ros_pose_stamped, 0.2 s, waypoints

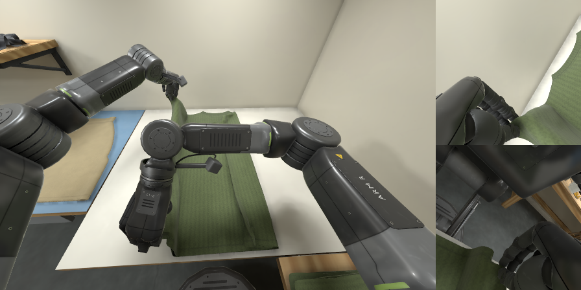R 267 123 98, 2 19 -98, -99 16 1, 0, tips 16 41 123, 20 56 125, 5 56 125, -12 51 122, -28 53 110. L 766 158 179, 27 19 -94, -91 37 -19, 1, tips 15 -38 126, 21 -54 127, 3 -53 127, -13 -46 122, -27 -49 109. Base. Head -3 35. Camera 161 -3 472, 71 -4 -70, -5 -100 1
right_pose: {position: {x: 0.2665, y: 0.1235, z: 0.0975}, orientation: {x: -0.645, y: 0.758, z: 0.067, w: 0.070}}
right_gripper: {position: 0.0003}
right_thumb: {thumb_x: 0.0157, thumb_y: 0.0406, thumb_z: 0.1227}
right_index: {index_x: 0.0203, index_y: 0.0560, index_z: 0.1250}
right_middle: {middle_x: 0.0045, middle_y: 0.0557, middle_z: 0.1245}
right_ring: {ring_x: -0.0124, ring_y: 0.0514, ring_z: 0.1219}
right_little: {little_x: -0.0276, little_y: 0.0529, little_z: 0.1095}
left_pose: {position: {x: 0.7658, y: 0.1579, z: 0.1789}, orientation: {x: -0.562, y: 0.810, z: -0.002, w: 0.168}}
left_gripper: {position: 0.0008}
left_thumb: {thumb_x: 0.0145, thumb_y: -0.0377, thumb_z: 0.1257}
left_index: {index_x: 0.0215, index_y: -0.0541, index_z: 0.1267}
left_middle: {middle_x: 0.0035, middle_y: -0.0527, middle_z: 0.1273}
left_ring: {ring_x: -0.0128, ring_y: -0.0465, ring_z: 0.1217}
left_little: {little_x: -0.0272, little_y: -0.0493, little_z: 0.1091}
base: {forward: 0.0000, left: 0.0000, turn_left: 0.000}
head: {pan: -0.052, tilt: 0.618}

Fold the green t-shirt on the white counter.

right_pose: {position: {x: 0.2664, y: 0.0976, z: 0.1024}, orientation: {x: -0.643, y: 0.755, z: 0.083, w: 0.096}}
right_gripper: {position: 0.0000}
right_thumb: {thumb_x: 0.0168, thumb_y: 0.0486, thumb_z: 0.1194}
right_index: {index_x: 0.0205, index_y: 0.0494, index_z: 0.1229}
right_middle: {middle_x: 0.0046, middle_y: 0.0532, middle_z: 0.1234}
right_ring: {ring_x: -0.0124, ring_y: 0.0520, ring_z: 0.1219}
right_little: {little_x: -0.0275, little_y: 0.0529, little_z: 0.1095}
left_pose: {position: {x: 0.7663, y: 0.1057, z: 0.1915}, orientation: {x: -0.561, y: 0.810, z: 0.000, w: 0.171}}
left_gripper: {position: 0.0000}
left_thumb: {thumb_x: 0.0171, thumb_y: -0.0614, thumb_z: 0.1170}
left_index: {index_x: 0.0200, index_y: -0.0406, index_z: 0.1211}
left_middle: {middle_x: 0.0040, middle_y: -0.0448, middle_z: 0.1230}
left_ring: {ring_x: -0.0128, ring_y: -0.0471, ring_z: 0.1216}
left_little: {little_x: -0.0276, little_y: -0.0495, little_z: 0.1090}
base: {forward: 0.0002, left: 0.0000, turn_left: 0.001}
head: {pan: -0.051, tilt: 0.620}
